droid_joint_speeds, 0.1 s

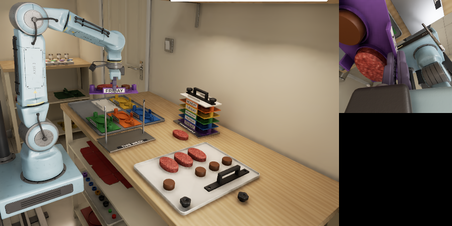R joints -6 -3 0 115 -23 82 4, 389 35 231, -1 1 -100, -36 -93 0, 3. Torso joints 469. Base. Camera -85 -985 546, 57 74 -36, 80 -60 6

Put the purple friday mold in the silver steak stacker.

[0.27, 0.09, -0.37, -0.11, -0.08, 0.07, -1.35, 1.00, 0.000, 0.000, 0.000, 0.00]
